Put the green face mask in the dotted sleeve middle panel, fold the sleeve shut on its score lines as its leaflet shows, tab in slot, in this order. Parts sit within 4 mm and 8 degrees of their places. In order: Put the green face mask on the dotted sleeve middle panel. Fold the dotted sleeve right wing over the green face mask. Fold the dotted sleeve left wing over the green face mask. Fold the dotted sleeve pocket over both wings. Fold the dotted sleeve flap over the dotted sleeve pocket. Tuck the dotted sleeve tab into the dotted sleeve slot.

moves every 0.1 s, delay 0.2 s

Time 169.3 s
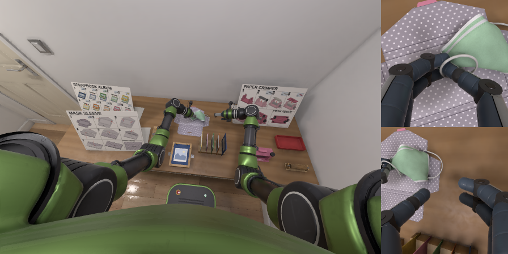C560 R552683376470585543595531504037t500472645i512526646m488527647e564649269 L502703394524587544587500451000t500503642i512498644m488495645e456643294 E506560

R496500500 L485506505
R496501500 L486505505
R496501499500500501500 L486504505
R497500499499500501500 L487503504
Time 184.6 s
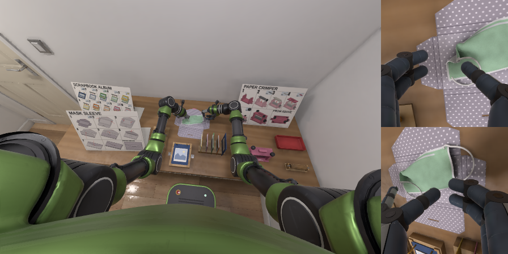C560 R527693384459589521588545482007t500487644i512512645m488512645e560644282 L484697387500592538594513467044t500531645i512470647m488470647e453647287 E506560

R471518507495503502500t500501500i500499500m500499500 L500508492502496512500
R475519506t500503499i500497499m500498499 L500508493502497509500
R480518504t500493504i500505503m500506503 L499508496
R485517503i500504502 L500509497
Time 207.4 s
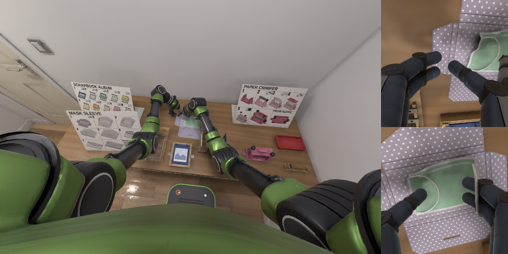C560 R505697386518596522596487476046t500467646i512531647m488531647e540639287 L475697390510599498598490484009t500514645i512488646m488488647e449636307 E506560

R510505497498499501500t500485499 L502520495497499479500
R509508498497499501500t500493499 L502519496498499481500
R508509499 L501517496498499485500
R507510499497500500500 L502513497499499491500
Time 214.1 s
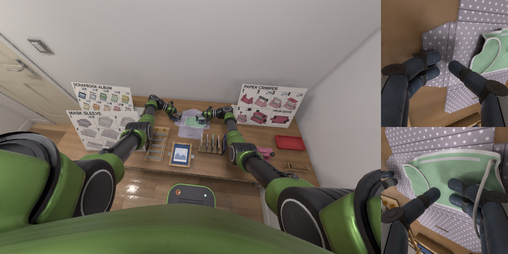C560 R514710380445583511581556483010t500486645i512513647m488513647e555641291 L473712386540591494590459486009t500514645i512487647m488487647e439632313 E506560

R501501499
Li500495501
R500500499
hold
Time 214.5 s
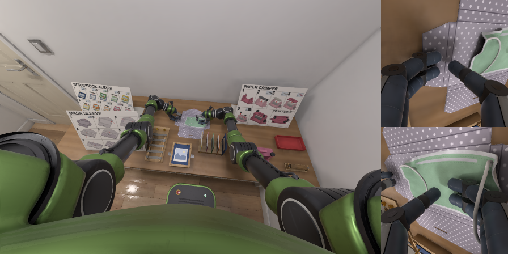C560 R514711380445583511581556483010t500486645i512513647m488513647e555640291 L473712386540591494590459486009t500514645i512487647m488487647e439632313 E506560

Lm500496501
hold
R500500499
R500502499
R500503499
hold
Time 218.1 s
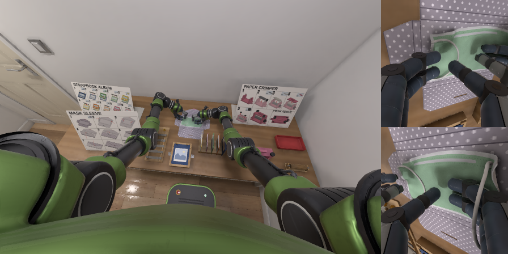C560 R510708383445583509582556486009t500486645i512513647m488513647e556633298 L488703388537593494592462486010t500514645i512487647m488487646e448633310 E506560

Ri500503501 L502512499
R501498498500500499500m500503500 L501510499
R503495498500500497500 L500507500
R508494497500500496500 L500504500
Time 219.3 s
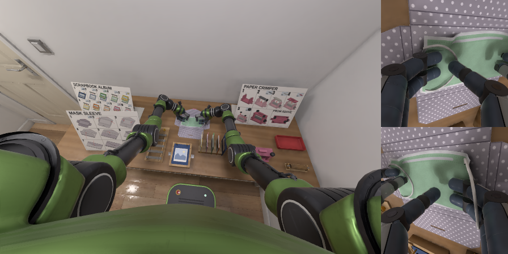C560 R518706382455589508587546484010t500486645i512514647m488514647e557638292 L490709388537593494592462486008t500514645i512488646m488488646e450630313 E506560

R519493497498500490500
R519493497498501490500 Lm500497501
R520494496498502491500 Li500497501
R521496496499505493500
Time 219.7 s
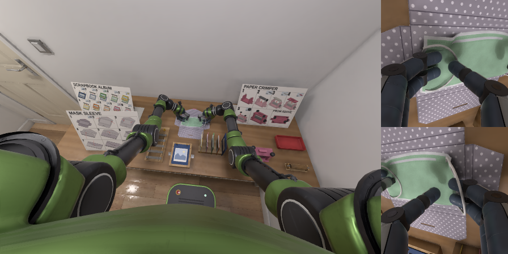C560 R524704381464593507592536483010t500486645i512514647m488513647e558639290 L490709388537593494592462486008t500514645i512488646m488488646e450630313 E506560

R522497496499508496500
R522497497500510498500 Li500497501m500497501
R521497497500510499500 Li500496501
R515498497500508500500
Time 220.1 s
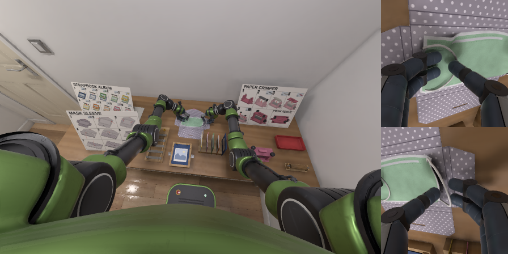C560 R531703380473596507594528479010t500486645i512514647m488513647e559641287 L490709388537593494592462486009t500514645i512488646m488488646e450630313 E506560

R509499498 Lm500497501
hold
Lm500497501
hold
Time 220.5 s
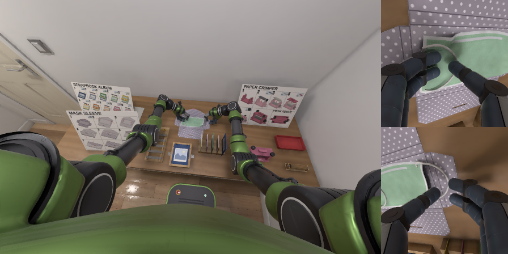C560 R537703379474596509591528470010t500486645i512514647m488513647e560643283 L490709388537593494592462486009t500514645i512487646m488487646e450630314 E506560

hold
R503500499502507501500 L500496498
R506500498504514503500 L500492497
R509501497506519504500 L502489496500499500500m500497501
R509502496506522505500 L505488493500498500500i500501500m500501500
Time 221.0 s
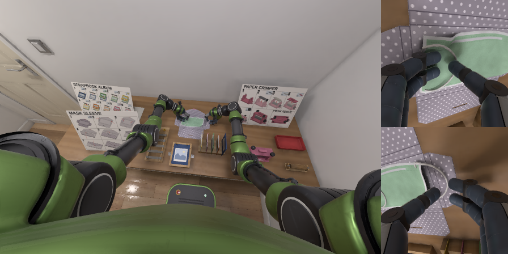C560 R537703380474596510591528468010t500486645i512514647m488513647e560643283 L490708388537593494592462486010t500514645i512487646m488487647e450630313 E506560

R510503496506522505500 L510490489500497500500
R509505497506522505500 L513494485500496500500i500502499
R507510498505518504500 L516497483500495500500
R505514498504514503500 L516499482500495500500
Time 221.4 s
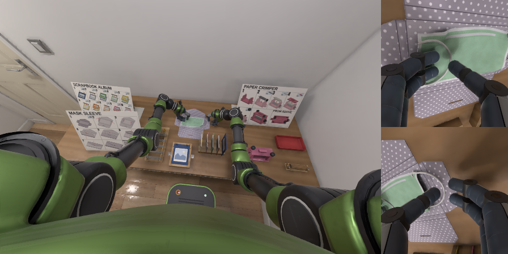C561 R540703379472594521580535451010t500486645i512514647m488513647e560648272 L492705386537593495592463488011t500514645i512485647m488486647e450634308 E506560

R502515499 L514502484500496500500i500501500
R500513499 L510505488501497500500
R499507499501502500500 L507508492
L504509496
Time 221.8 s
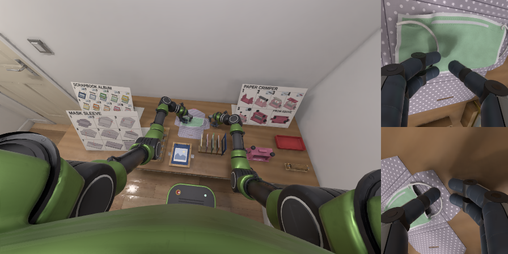C560 R542707379473592530569540439010t500486645i512514647m488513647e559650266 L497705381537593496593463493010t500514645i512487646m488486647e451640300 E506560

R500501499 L501509498500499499500
Rm500501500 L500507499
hold
L500502499500500500500
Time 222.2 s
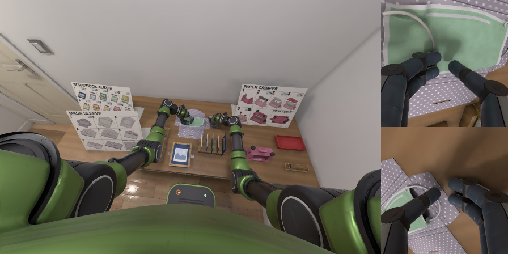C560 R538713376474591531568541438010t500486645i512513647m488512646e556654263 L495712377537593498593463494010t500514645i512487646m488486647e448645296 E506560

Rm500502501 Li500499501
Li500498501m500499500
hold
L500501498i500497501
Rm500503501
hold
R498500500 Li500496501
R496500500 L500502499i500496502
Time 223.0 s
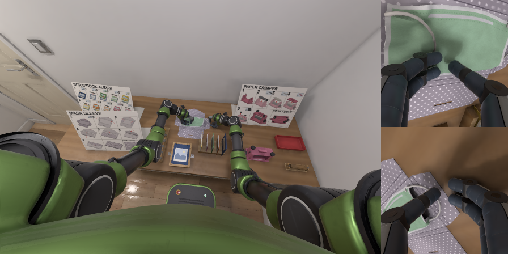C560 R538713376474591531568540438009t500486645i512513647m488512646e556654263 L495712377537593498592462494008t500514645i512488646m488488646e448645296 E506560

R495500500
R494500500m500503501 Li500496502m500498501
R495500500
R496501500 Li500495502
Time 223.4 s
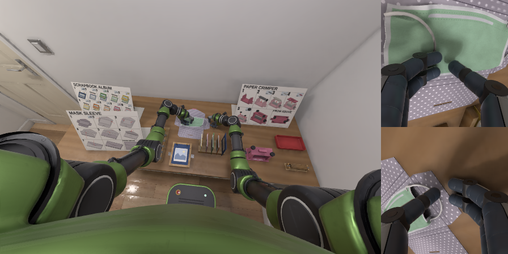C560 R537713377474591531568540438010t500486645i512513647m488512646e555654263 L495713377538593498592462494008t500514645i512488646m488488646e448645296 E506560

R497500500m500502501
R497499499 L500502498
R497497499 Li500495502
R497496499m500500501
R497495499 Li500494502m500498501
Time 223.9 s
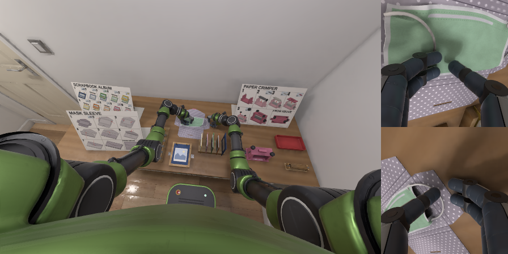C560 R537712377474591531568540439011t500486645i512513647m488515647e555654264 L495712377537593498593463494009t500514645i512488646m488487646e448645297 E506560

R498495499m500498500
R500496499m500496499
R502499499m500495499
R504502499m500494499 Li500494503m500498501
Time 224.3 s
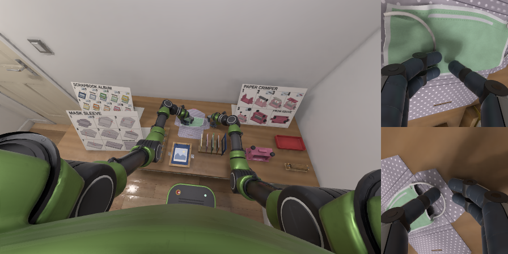C560 R536711377474591531568540439012t500486645i512513647m488517648e555654263 L495712377537593498593462494009t500514645i512488646m488487646e448645296 E506560

R505504499m500494498
R504505499
R502504499m500498499 Li500493502
R500503500m500501500
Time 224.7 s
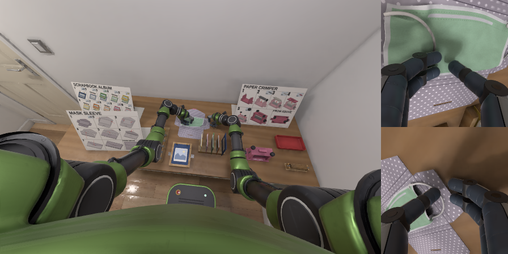C560 R537712377474591531568540439010t500486645i512513647m488513647e555654263 L495712377538593498592462494009t500514645i512488647m488487647e448645296 E506560

R497501500
R496500500m500502500
R495500500
R496499500 Li500493502
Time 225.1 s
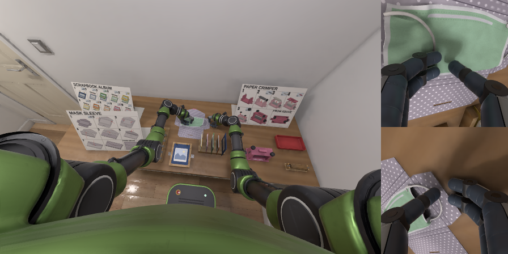C560 R537713377474591531568541438009t500486645i512513647m488511646e555654264 L495712377537593498592462494009t500514645i512488647m488487647e448645296 E506560

R497497500m500502501
R497495499
R497491499
R496488499
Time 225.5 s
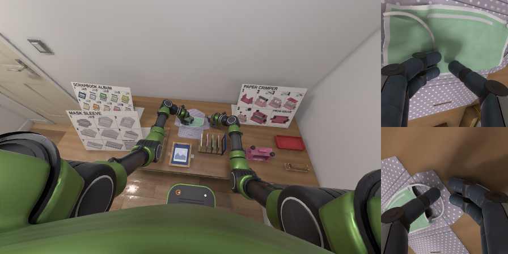C560 R536713377474591531568540438010t500486645i512513647m488513646e555654264 L495712377537593498593462494009t500514645i512487646m488487647e448645296 E506560

R495486499m500498499
R493486500500497500500
R490486500500492501500m500497499
R488486501499487501500m500496499 Li500493502
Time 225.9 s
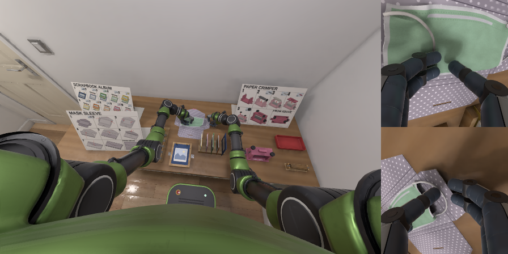C560 R536709377474591532568540439011t500486645i512513647m488516648e555654263 L495712377537593498593462494009t500514645i512487646m488487647e448645296 E506560

R485487502499483501500
R487490502499484501500m500496499
R491494501499489501500
hold
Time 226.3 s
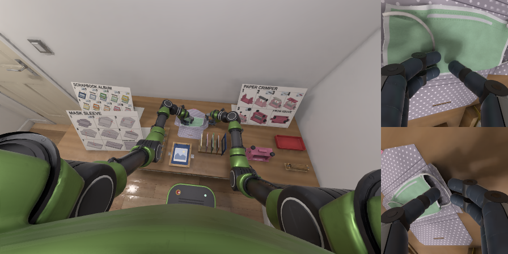C560 R532705378470591528574540447010t500486645i512513647m488514647e555653267 L495712377537593498593462494010t500514645i512487646m488487647e448645296 E506560

Li500493503
hold
Lm500498500
hold
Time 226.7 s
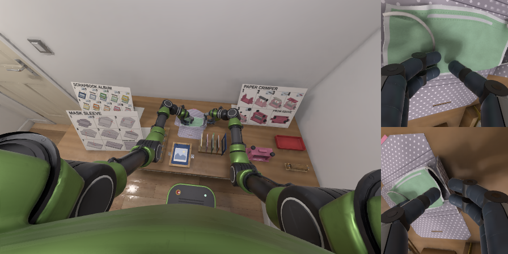C560 R530704378467591524579541454010t500486645i512513647m488512647e555652270 L495712377537593498592462494009t500514645i512487647m488487647e448645296 E506560

hold
hold
R499500500
hold
hold
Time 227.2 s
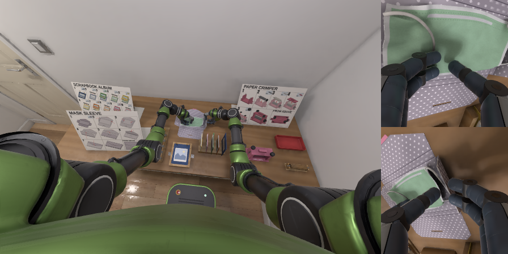C560 R530704378467591524579541454010t500486645i512513647m488512647e555652270 L495712377537593498592462494010t500514645i512487647m488486646e448645296 E506560

Rm500499499
Lm500500501
hold
R500499500500499500500t500496500i500504500m500504500
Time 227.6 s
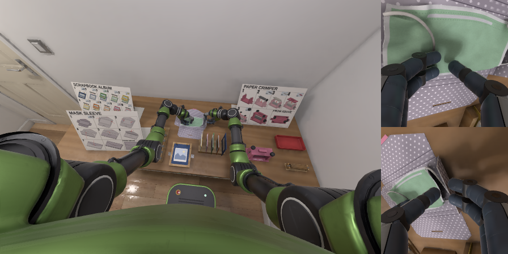C560 R530704378467591524579541454010t500486645i512513647m488512646e555652270 L495712377537593498593462494010t500514645i512487647m488486646e448645296 E506560

R499495499500496501500t500494500i500506500m500507500
R500492499500491502500m500508500
R504494498500487503500m500506500
R510501498500484503500m500503500
R513510497500482503500m500500501
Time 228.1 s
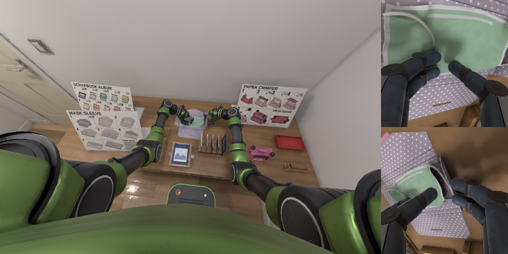C560 R530703378465591523580541457020t500481645i512518647m488518646e556651272 L495712377537593498593462494009t500514645i512487647m488487647e448645296 E506560

R513517497500481503500 Li500493502
R509521497499481504500m500498500 Lm500499500
R504521498499482504500
R499517498499487503500
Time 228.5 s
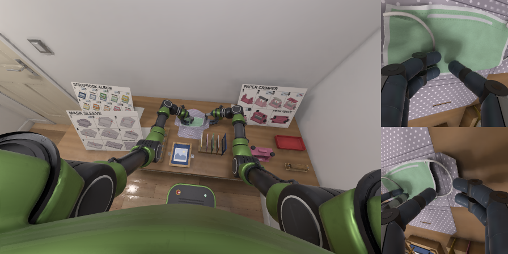C560 R533705377459590515585544472022t500480645i512519647m488521647e559648279 L495712377537593498593462494009t500514645i512487647m488487647e448645296 E506560

R495511499
R490506500
R487502501
R486500501
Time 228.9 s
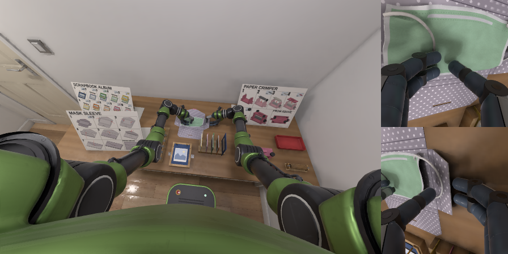C560 R537707379453588508587547486022t500480645i512519647m488519647e565638292 L498709380537593498593463494009t500514645i512487646m488487646e452641299 E506560

R486498501
R488496501
R490493501
R492491501
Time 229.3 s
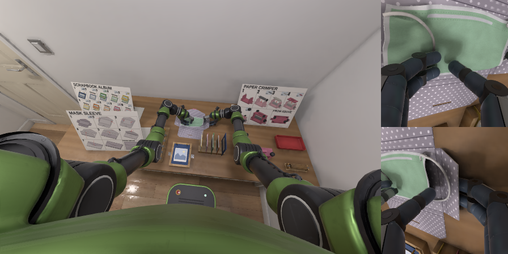C560 R529712377453588507587547486022t500480645i512519647m488519646e560641290 L495712377537593498593462494009t500514645i512487646m488487646e448645296 E506560

R493490500 Li500493503
R493490500
R493490500
R494493500
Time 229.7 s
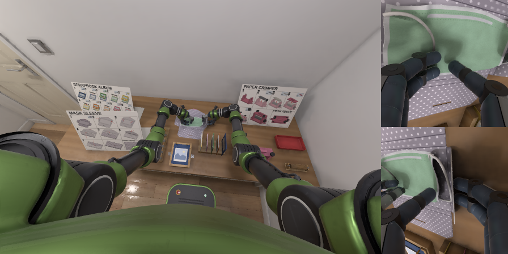C560 R526710377454588507587547486022t500480645i512520647m488520647e559642289 L495712377537593498593462494009t500514645i512487646m488487646e448645296 E506560

hold
Lm500500501
Rm500499500 Lm500500501
R500499499i500499499 Lm500499500
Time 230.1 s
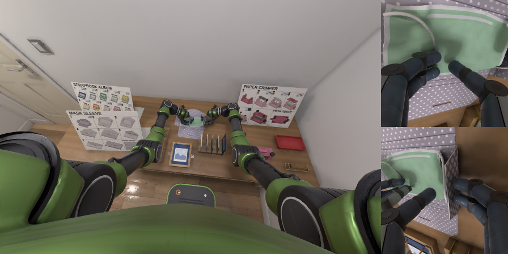C560 R524707378454588507587547486022t500480645i512520647m488520647e558642288 L495712377537593498593462494009t500514645i512487647m488487647e448645296 E506560

Lm500499499
R499498499
R496497500i500499500
R494496500 Li500492502
R492496500m500498500
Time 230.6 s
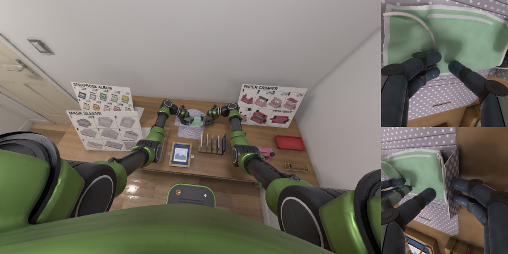C560 R524707378453588507587547486022t500480645i512519646m488520647e558642288 L495712377537593498593462494009t500514645i512487647m488487646e448645296 E506560

R491498501500500499500
R489500501500500497500 Lm500500501
R488502501500500495500
R489504501499500493500
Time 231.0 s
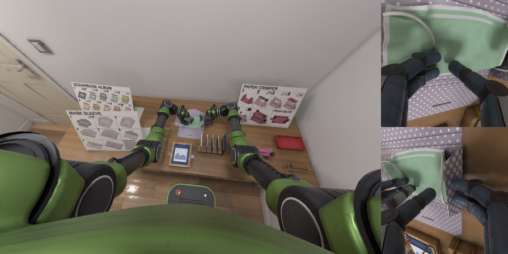C560 R522706378454588507587547486022t500480645i512519646m488519647e557642288 L495712377537593498593462494010t500514645i512487646m488487646e448645296 E506560

R490507501499500491500
R492508500499500489500
R494507500499500490500m500500499 Li500493503
hold
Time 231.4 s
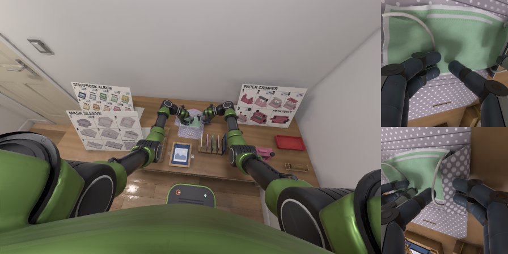C560 R519708379460591506590541486021t500480645i512519646m488518647e554642289 L495712377537593498593462494009t500514645i512487646m488487647e448645296 E506560

Ri500501500
Rm500501500
R500500499m500501501
Ri500501501
